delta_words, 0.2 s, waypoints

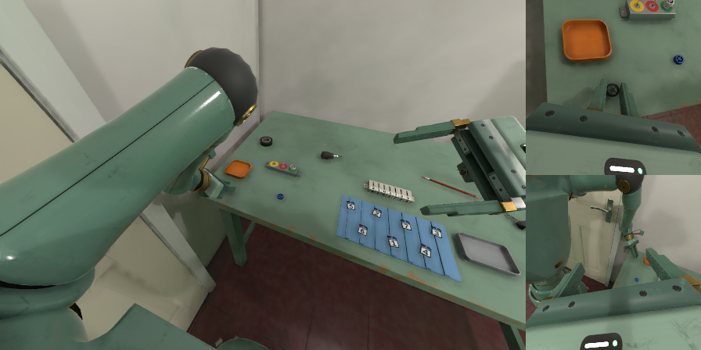R 236 182 196, -96 28 8, -3 -37 93, 110. L -118 462 415, 47 73 50, 72 1 -70, 23. Camera 494, 0 70 71, 100 0 0

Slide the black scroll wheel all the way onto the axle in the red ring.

R right 0 L right 33 up 22 away 17 tipnear 1 cw 7 close 23
